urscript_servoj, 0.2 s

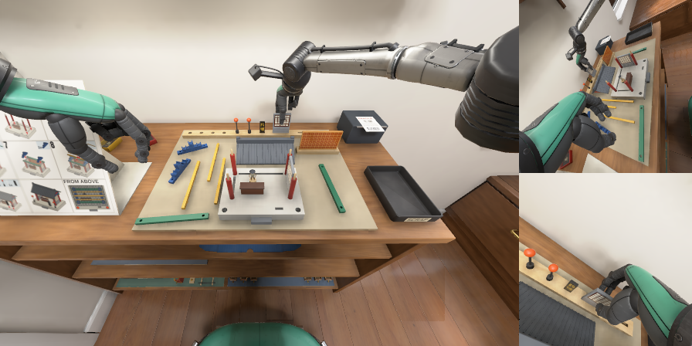R joints 121 13 -119 57 90 -51 49, 745 -75 83, 1 0 -100, 100 0 1, 22, tips 15 29 124, 24 66 126, 7 65 125, -10 40 66, -21 39 60. L joints 141 89 -102 130 110 -71 -6, 415 230 189, 1 0 -100, -65 76 -1, 30, tips 15 -25 125, 24 -69 126, 6 -69 125, -10 -40 66, -21 -39 60. Torso joints 152. Base. Head 0 33. Camera 196 0 390, 68 0 -73, 0 -100 0
servoj([2.1061, 0.2291, -2.0806, 0.9881, 1.5674, -0.8880, 0.8529]) # right
rq_move(197) # right
set_thumb([0.015, 0.029, 0.124]) # right
set_index([0.024, 0.066, 0.126]) # right
set_middle([0.007, 0.065, 0.125]) # right
set_ring([-0.010, 0.040, 0.066]) # right
set_little([-0.021, 0.039, 0.060]) # right
servoj([2.4527, 1.5488, -1.7829, 2.2643, 1.9217, -1.2309, -0.1044]) # left
rq_move(177) # left
set_thumb([0.015, -0.025, 0.125]) # left
set_index([0.024, -0.069, 0.126]) # left
set_middle([0.006, -0.069, 0.125]) # left
set_ring([-0.010, -0.040, 0.066]) # left
set_little([-0.021, -0.039, 0.060]) # left
set_torso([0.152])
set_base([0.000, 0.000, 0.0000])
set_head([0.0004, 0.5695])

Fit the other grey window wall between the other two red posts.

rq_move(219) # right
set_thumb([0.015, 0.034, 0.124]) # right
set_index([0.024, 0.060, 0.126]) # right
set_middle([0.007, 0.061, 0.125]) # right
set_ring([-0.010, 0.040, 0.065]) # right
rq_move(176) # left
set_middle([0.006, -0.069, 0.126]) # left
set_base([0.000, 0.000, -0.0002])
set_head([-0.0008, 0.5685])
